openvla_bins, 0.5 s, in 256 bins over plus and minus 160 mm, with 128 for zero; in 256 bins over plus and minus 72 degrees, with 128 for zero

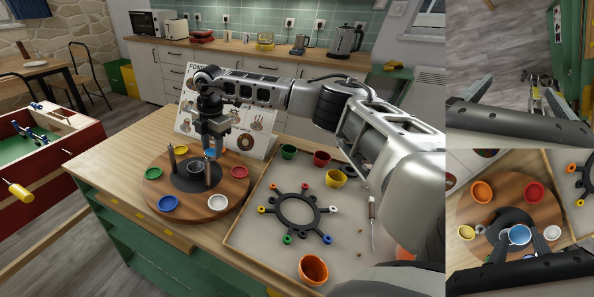R -32 4 621, 0 80 60, 70 42 -57, 45. L -436 195 106, 0 80 61, 82 -34 45, 110. Base. Head -34 37. Camera 505, 0 -80 -61

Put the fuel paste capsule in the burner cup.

91 146 146 128 126 126 81 128 128 128 128 128 128 255 128 128 128 128 128
